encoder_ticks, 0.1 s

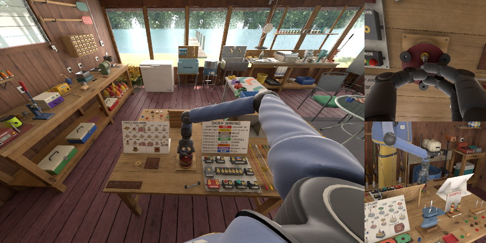R joints 79 47 -106 104 -68 -13 78, 683 -285 104, 0 0 -100, 39 92 0, 0, tips 0 -7 156, 15 5 157, -15 5 159. Torso joints 920. Base. Camera 134 -38 934, 72 -28 -63, -37 -93 0
2947,2580,841,3229,1274,1898,2939,0,0,-7,156,15,5,157,-15,5,159,920,0,0,2048

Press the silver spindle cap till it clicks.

2950,2583,844,3233,1270,1899,2941,0,0,1,152,15,-2,155,-15,-2,155,919,0,0,2048
